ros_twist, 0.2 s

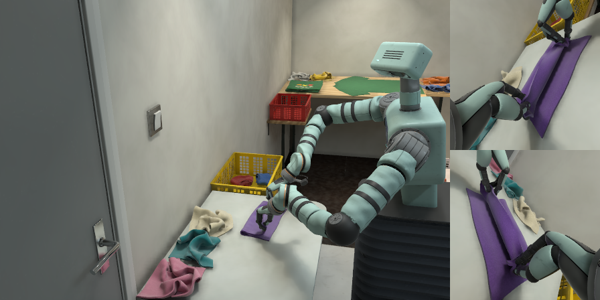R 510 -29 149, 8 4 -100, 91 42 9, 0, tips 10 25 104, 17 36 103, 6 39 106. L 504 166 151, 4 -3 -100, -90 43 -5, 0, tips 18 -51 98, 19 -63 108, 4 -37 102. Base. Camera 214 1523 997, 28 -89 -36, -96 -29 -3

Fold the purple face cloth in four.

right_twist: {linear: {x: -0.017, y: 0.004, z: -0.016}, angular: {x: 0.00, y: 0.00, z: 0.00}}
right_gripper: {position: 0.000}
right_thumb: {thumb_x: 0.000, thumb_y: 0.000, thumb_z: 0.000}
right_index: {index_x: 0.000, index_y: 0.000, index_z: 0.000}
right_middle: {middle_x: 0.000, middle_y: 0.000, middle_z: 0.000}
left_twist: {linear: {x: -0.023, y: 0.001, z: -0.025}, angular: {x: 0.00, y: 0.00, z: 0.00}}
left_gripper: {position: 0.000}
left_thumb: {thumb_x: 0.000, thumb_y: 0.000, thumb_z: 0.000}
left_index: {index_x: 0.000, index_y: 0.000, index_z: 0.000}
left_middle: {middle_x: 0.000, middle_y: 0.000, middle_z: 0.000}
cmd_vel: {linear: {x: 0.000, y: 0.000}, angular: {z: 0.00}}
